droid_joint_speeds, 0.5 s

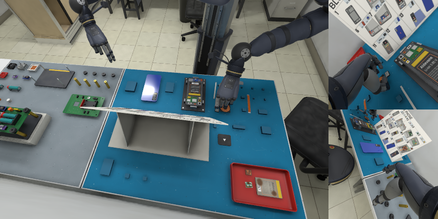R joints -17 53 2 107 85 -69 -69, 353 -332 113, 0 1 -100, 29 96 1, 94, tips 15 -8 124, 24 101 126, 6 102 125, -10 40 66, -21 39 60. L joints -48 33 -23 129 142 55 -107, 217 241 41, 5 3 -100, -96 -28 -6, 15, tips 18 -26 106, 17 -67 108, 6 -44 74, -10 -40 66, -21 -39 59. Torso joints 844. Base. Camera 633 324 649, -34 -36 -87, -65 76 -5

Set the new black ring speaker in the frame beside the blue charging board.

[0.00, 0.00, 0.00, 0.00, 0.00, 0.00, 0.00, 0.01, 0.000, 0.000, 0.000, 0.000, 0.000, 0.000, 0.000, 0.000, 0.000, 0.000, 0.000, 0.000, 0.000, 0.000, 0.000, 0.06, -0.21, 0.08, -0.13, 0.08, 0.07, 0.18, 0.85, 0.000, 0.000, 0.000, 0.000, 0.000, 0.000, 0.000, 0.000, 0.000, 0.000, 0.000, 0.000, 0.000, 0.000, 0.000, 0.001, 0.000, 0.000, 0.000]
